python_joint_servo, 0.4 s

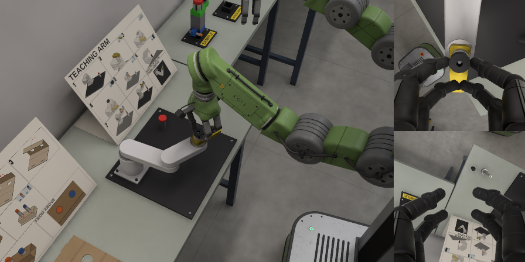R joints 17 26 74 16 116 154 -6, 588 -348 313, 1 1 -100, -25 97 1, 38, tips 18 -27 146, 18 27 147, -18 26 146, -18 -26 147. L joints -13 31 31 53 65 -154 -140, 614 74 211, 0 0 -100, 79 -62 0, 26, tips 18 21 146, 18 -21 147, -18 -8 142, -18 8 142. Torso joints 829. Base. Camera 416 774 1155, 18 -58 -80, -95 -30 0
right.servo_j([0.293, 0.454, 1.287, 0.272, 2.017, 2.685, -0.109])
right.gripper.move(0.038)
right.move_thumb(0.018, -0.027, 0.146)
right.move_index(0.018, 0.027, 0.147)
right.move_middle(-0.018, 0.026, 0.146)
right.move_ring(-0.018, -0.026, 0.147)
left.servo_j([-0.228, 0.549, 0.539, 0.924, 1.142, -2.695, -2.437])
left.gripper.move(0.026)
left.move_thumb(0.018, 0.021, 0.146)
left.move_index(0.018, -0.021, 0.147)
left.move_middle(-0.018, -0.008, 0.142)
left.move_ring(-0.018, 0.008, 0.142)
torso.move(0.829)
base.move(0.000, 0.000, 0.000)

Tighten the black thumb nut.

right.servo_j([0.293, 0.454, 1.288, 0.272, 2.016, 2.686, -0.109])
right.move_middle(-0.018, 0.025, 0.146)
right.move_ring(-0.018, -0.026, 0.146)
left.servo_j([-0.225, 0.583, 0.632, 0.718, 0.994, -2.511, -1.692])
left.gripper.move(0.031)
left.move_thumb(0.018, 0.023, 0.146)
left.move_index(0.018, -0.024, 0.147)
left.move_middle(-0.018, -0.011, 0.142)
left.move_ring(-0.018, 0.011, 0.142)
